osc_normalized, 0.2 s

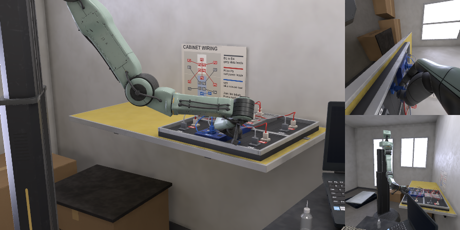R 635 12 56, 57 53 -63, -64 76 6, 0, tips 19 42 148, 22 69 150, 8 54 77, -14 51 68. Base. Camera 161 -1481 531, 15 96 -24, 99 -16 -2

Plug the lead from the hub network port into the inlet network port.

[0.008, 0.001, -0.026, 0.028, 0.022, -0.019, 1.00, 0.004, 0.006, -0.001, 0.000, 0.000, 0.000, 0.000, 0.000, 0.000, 0.000, 0.000, 0.000, 0.000, 0.000, 0.000]
